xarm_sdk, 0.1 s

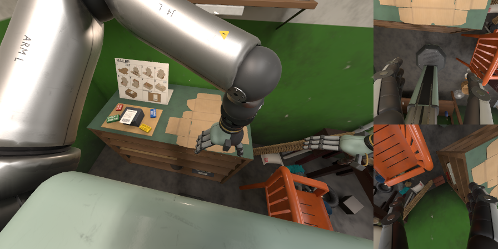R 454 -531 1020, 20 11 -97, 34 92 17, 126, tips 0 -75 145, 23 74 147, 0 74 147, -23 74 147. L 330 -62 1119, 0 0 -100, 0 -100 0, 126, tips 0 76 145, 23 -74 147, 0 -74 147, -23 -74 147. Base. Head 11 54. Camera 125 11 1532, 57 12 -81, 20 -98 0
right.set_servo_cartesian([454.4, -530.7, 1020.0, 169.8, 8.3, 158.2])
right.set_gripper_position(850)
right.move_thumb(0.0, -75.3, 145.1)
right.move_index(23.0, 73.6, 146.7)
right.move_middle(0.0, 73.6, 146.7)
right.move_ring(-23.0, 73.6, 146.7)
left.set_servo_cartesian([330.4, -61.7, 1118.9, -179.9, 0.1, 0.0])
left.set_gripper_position(850)
left.move_thumb(0.0, 75.7, 144.9)
left.move_index(23.0, -74.1, 146.5)
left.move_middle(0.0, -74.1, 146.5)
left.move_ring(-23.0, -74.1, 146.5)
base.move(0.0, 0.0, 0.0)
head.move(11.5, 54.4)

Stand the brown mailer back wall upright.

right.set_servo_cartesian([473.3, -524.8, 1000.2, 162.9, 10.0, 148.3])
left.set_servo_cartesian([330.8, -61.6, 1119.1, -179.9, 0.1, 0.0])
